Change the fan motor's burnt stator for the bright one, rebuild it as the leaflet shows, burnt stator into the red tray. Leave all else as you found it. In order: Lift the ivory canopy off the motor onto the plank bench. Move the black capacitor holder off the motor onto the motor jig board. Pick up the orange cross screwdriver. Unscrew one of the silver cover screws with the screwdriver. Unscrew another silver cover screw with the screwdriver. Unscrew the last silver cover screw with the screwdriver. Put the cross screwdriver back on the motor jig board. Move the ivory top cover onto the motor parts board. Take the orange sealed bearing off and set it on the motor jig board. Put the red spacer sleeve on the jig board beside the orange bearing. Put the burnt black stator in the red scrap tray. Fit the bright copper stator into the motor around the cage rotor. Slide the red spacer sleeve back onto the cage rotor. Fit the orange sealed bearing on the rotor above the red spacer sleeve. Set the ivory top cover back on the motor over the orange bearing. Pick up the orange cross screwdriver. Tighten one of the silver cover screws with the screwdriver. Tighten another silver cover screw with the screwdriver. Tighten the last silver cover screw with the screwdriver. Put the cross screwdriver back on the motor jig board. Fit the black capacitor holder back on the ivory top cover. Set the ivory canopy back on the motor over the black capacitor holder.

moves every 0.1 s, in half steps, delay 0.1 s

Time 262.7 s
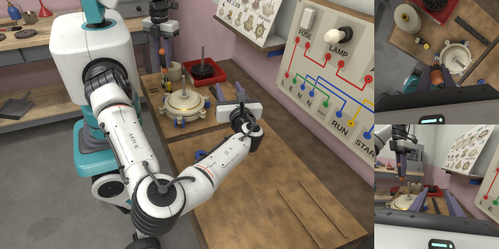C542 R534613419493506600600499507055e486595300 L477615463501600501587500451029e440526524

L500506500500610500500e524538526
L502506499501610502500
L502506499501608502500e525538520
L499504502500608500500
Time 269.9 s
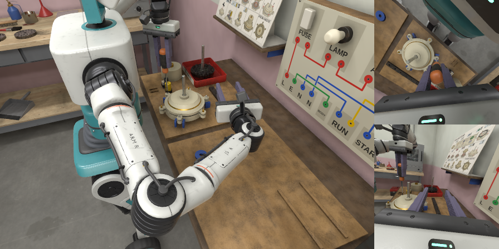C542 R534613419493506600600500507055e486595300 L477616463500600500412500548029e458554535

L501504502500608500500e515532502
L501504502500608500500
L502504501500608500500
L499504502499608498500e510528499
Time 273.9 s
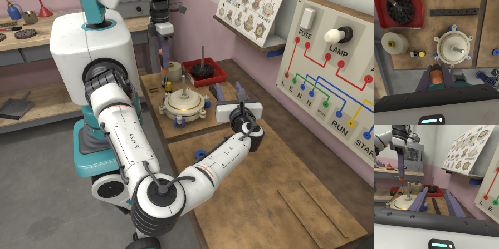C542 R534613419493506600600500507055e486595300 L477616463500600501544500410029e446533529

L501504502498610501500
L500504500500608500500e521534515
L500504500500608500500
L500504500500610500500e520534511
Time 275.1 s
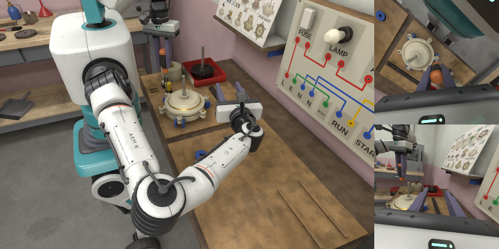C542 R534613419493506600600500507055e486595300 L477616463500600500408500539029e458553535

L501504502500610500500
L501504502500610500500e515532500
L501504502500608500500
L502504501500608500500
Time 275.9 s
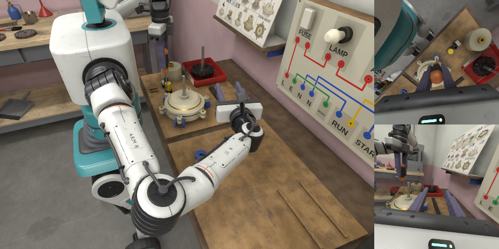C542 R534613419493506600600500507055e486595300 L477616463499600500529500596029e463565535

L501504502
hold
L500498500
L502492499500494500500
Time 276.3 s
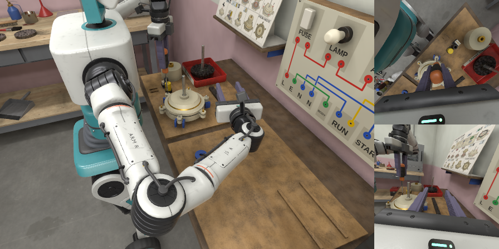C542 R534613419493506600600500507055e486595300 L477616463500600500531500595029e463565535

L502492499500458500500
L500496500500416500500
L500498500500396500500e484468503
L500500500500394500500
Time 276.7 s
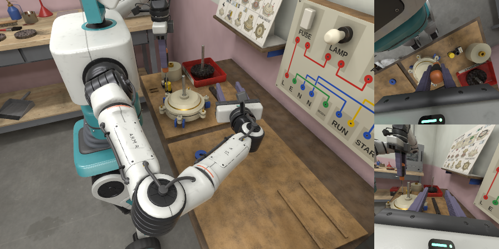C542 R534613419493506600600500507055e486595300 L477615463500600500489500599029e462562535

L500500500500394500500e484468501
L500500500500394500500
L500498500500394500500e483468499
L500498500500394500500
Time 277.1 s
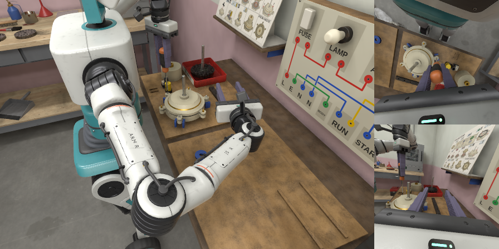C542 R534613419493506600600500507055e486595300 L477615463500600500421500561029e459555535

L501500498500394500500e482466497
L499500498500394500500
L500498500500394500500
L500500500500394500500e480468495
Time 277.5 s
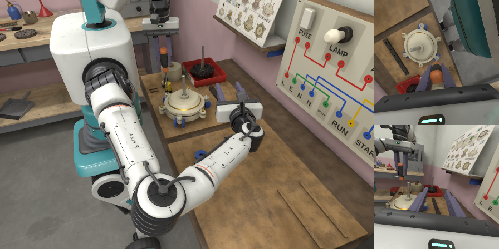C542 R534613419493506600600500507055e486595300 L477615463500600500401500485029e455548534

L502500499500394500500
L500498500500394500500e479466492
L500500500500394500500
L500500500500394500500e478466488
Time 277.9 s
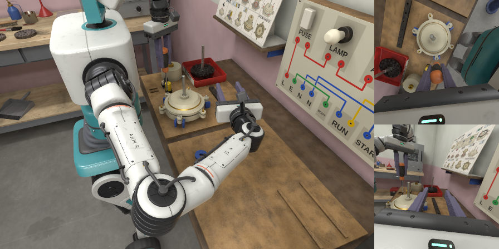C542 R534613419493506600600500507055e486595300 L478615463500600500442500418029e451541533

L500500500500394500500
L500498500500394500500
L502498499500394500500e474462483
L500500500500394500500
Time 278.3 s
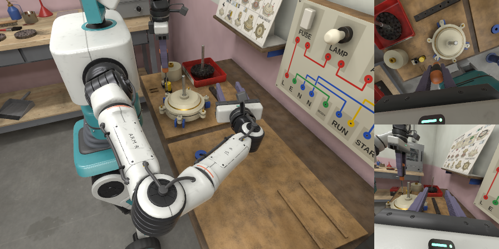C542 R534613419493506600600500507055e486595300 L478615463500600500509500400029e446534530

L496500501499394498500
L496500501499394498500e472466477
L500498500500394500500
L500500500500402500500
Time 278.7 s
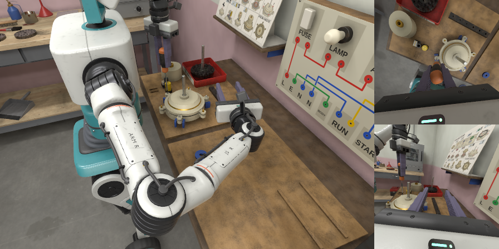C542 R534613419493506600600500507055e486595300 L477615463500600500584500446029e440526525

L502506499500438500500e495492491
L500512500500486500500
L500510500500542500500
L502506501498586501500
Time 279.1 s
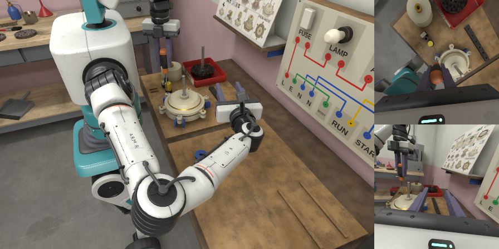C542 R534613419493506600600500507055e486595300 L477616463500600501597500475029e439523522

L501506502498604501500
L501506502498608501500
L499506498500610500500e525536522
L500506500500610500500
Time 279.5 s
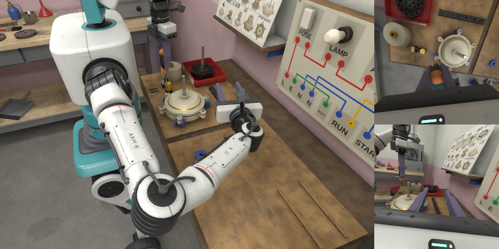C542 R534613419493506600600500507055e486595300 L478616463500600500553500415029e445532528

L501506502498608501500e522538519
L501506502498608501500
L499506498500610500500
L500506500500610500500e520534511
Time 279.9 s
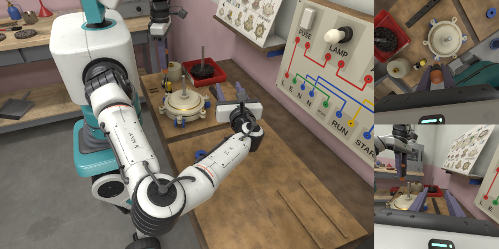C542 R534613419493506600600499507055e486595300 L478616463500600500485500401029e449539532

L500506500500608500500
L501506502498608501500
L501506502498610501500e518536511
L500506500500610500500
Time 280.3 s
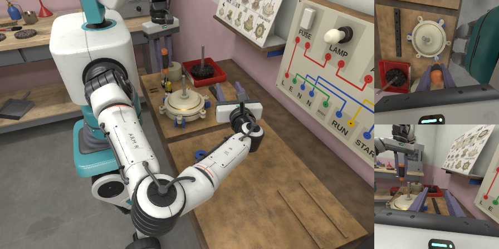C542 R534613419493506600600500507055e486595300 L477616463500600500418500443029e454546534

L500506500500608500500
L500506500500608500500e510524505
L501506502498608501500
L500506500500610500500e510526507
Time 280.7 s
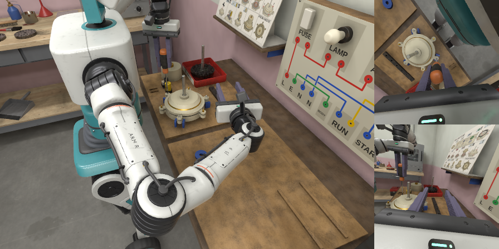C542 R534613419493506600600500507055e486595300 L477616463500600500402500519029e457552535

L500506500500610500500
L500506500500608500500
L501506504498608501500e512536505
L501506504498610501500
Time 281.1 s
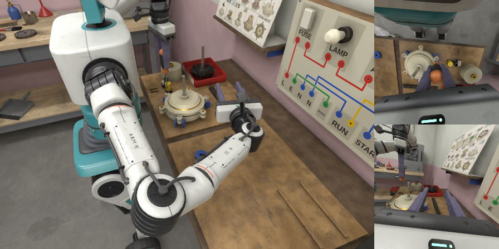C542 R534613419493506600600499507055e486595300 L477616463500600501446499584029e460558535

L500506500500610500500
L499504502499602498500e510528499
L502498499500564500500
L502492499500516500500
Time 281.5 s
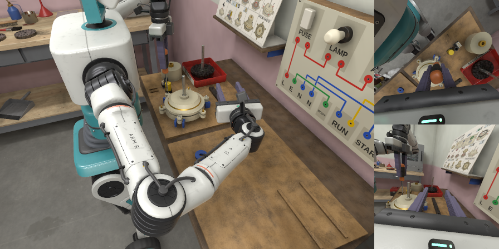C542 R534613419493506600600500507055e486595300 L477616463500600500527500596029e463564535

L502492499500460500500
L498496501499416498500e485474505
L500498500500398500500
L500498500500394500500e482466503
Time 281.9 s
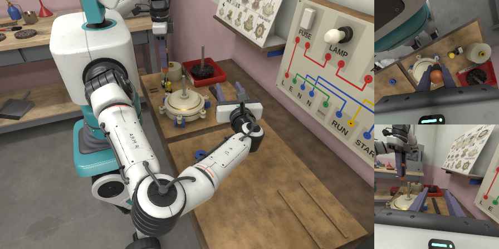C542 R534613419493506600600500507055e486595300 L477615463500600500489500599029e462562535

L500500500500394500500
L500500500500394500500
L500500500500394500500e483468499
L501500502500394500500
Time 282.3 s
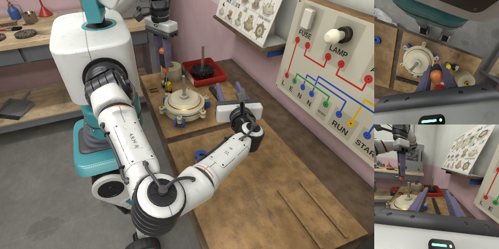C542 R534613419493506600600500507055e486595300 L477615463500600500421500561029e459555535

L500500500500394500500
L500500500500394500500
L500498500500394500500
L500498500500394500500
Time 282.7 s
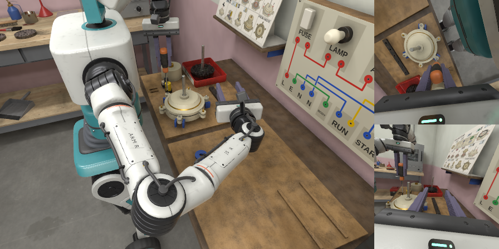C542 R534613419493506600600500507055e486595300 L478615463500600500401500485029e455549535

L500500500500394500500
L500500500500394500500e481466491
L499500498500394500500
L500498500500394500500
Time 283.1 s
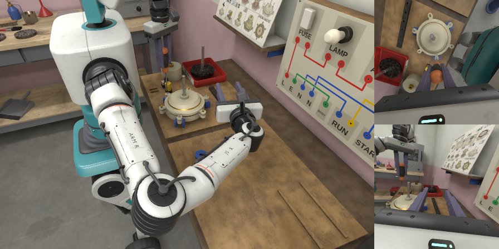C542 R534613419493506600600500507055e486595300 L478615463500600500442500418029e452543533

L500498500500394500500e476466488
L502500499500394500500
L502500499500394500500e476464482
L500500500500394500500
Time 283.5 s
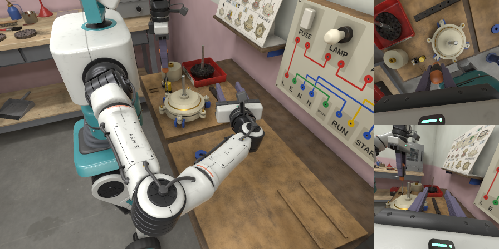C542 R534613419493506600600500507055e486595300 L478615463500600500509500400029e447535530

L498498501499394498500
L498498501499394498500e472464477
L500500500500394500500
L500500500500400500500e475466472
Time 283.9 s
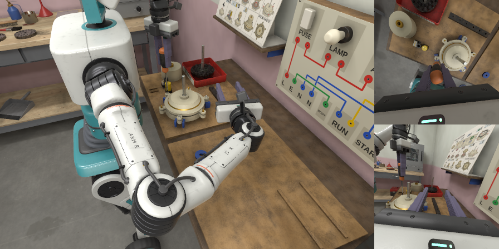C542 R534613419493506600600499507055e486595300 L478615463500600500584500446029e441528526

L500500500500438500500
hold
L500500500500498500500
hold
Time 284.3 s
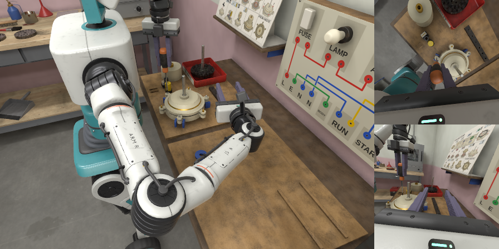C542 R534613419493506600600500507055e486595300 L478615463500600500598500481029e438523522

L500500500500500500500
L500506500
L500512500500506500500
L500508500500544500500
L500506500500584500500e520530525
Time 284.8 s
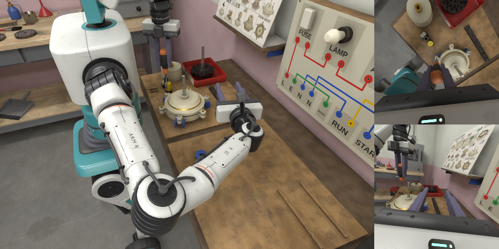C542 R534613419493506600600500507055e486595300 L477616463500600501597500475029e439523522

L501506502498604501500
L501506502498608501500e524538531
L500506500500608500500
L500506500500608500500
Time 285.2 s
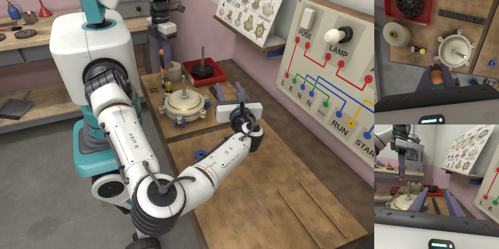C542 R534612419493506600600499507055e486595300 L478616463500600500553500415029e444530527

L500504500500608500500e523538520
L501504502498608501500
L500504500500608500500e519534515
L500504500500608500500
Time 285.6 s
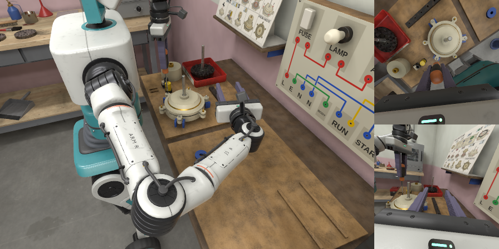C542 R534613419493506600600500507055e486595300 L477616463500600500475500403029e449538532

L500504500500608500500e520534513
L500504500500608500500
L500504500500608500500e518534511
L498504501500608500500
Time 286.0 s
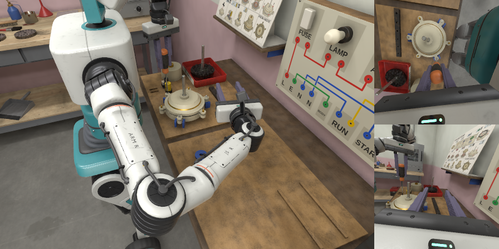C542 R534613419493506600600499507055e486595300 L477616463500600501413500451029e453545534

L501504502498608501500e515534508
L501504502498608501500
L500504500500608500500
L500504500500608500500e515530502
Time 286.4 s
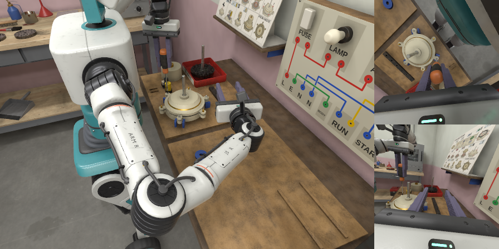C542 R534613419493506600600500507055e486595300 L477616463500600500404500529029e457552535

L500504500500608500500
L500504500500608500500
L500504500500608500500e514532504
L500504500500608500500
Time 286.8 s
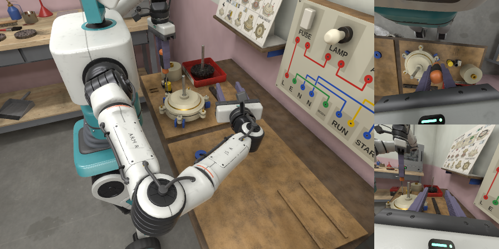C542 R534613419493506600600500507055e486595300 L477616463500600500455500589029e461559535

L500504500500608500500
L501502504498602501500e508528500
L501496504498564501500
L500492500500516500500e491482505
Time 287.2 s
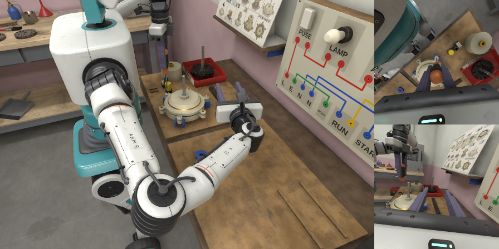C542 R534613419493506600600500507055e486595300 L477616463500600500522500598029e463565535

L499492498502460499500e484458501
L502494499500414500500e480458502
L502498499500396500500
L500500500500394500500
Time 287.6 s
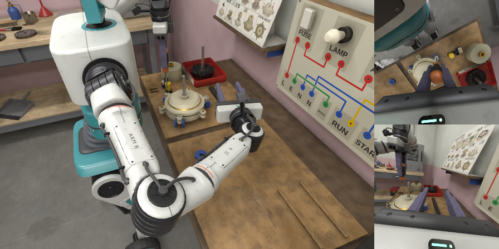C542 R534613419493506600600500507055e486595300 L477615463500600500499500600029e460559535

L500500500500396500500e481468499
L500498500500394500500
L500498500500394500500
L500500500500394500500
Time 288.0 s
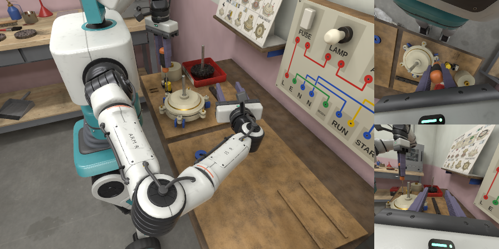C542 R534613419493506600600500507055e486595300 L478615463500600500421500561029e457552535

L500500500500394500500
L500500500500394500500
L498500501500394500500
L500498500500394500500e481466491
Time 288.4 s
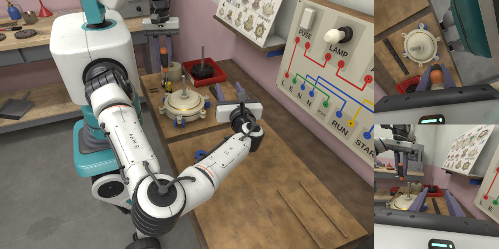C542 R534613419493506600600500507055e486595300 L478615463500600500401500485029e454547534

L500498500500394500500
L499500498500394500500e480464487
L499500498500394500500
L500498500500394500500
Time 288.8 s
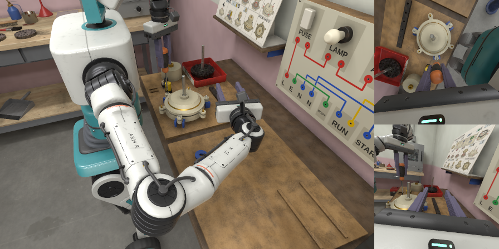C542 R534613419493506600600500507055e486595300 L477615463500600500435500424029e449539532

L500500500500394500500e477466484
L500500500500394500500
L500498500500394500500e475464478
L500498500500394500500
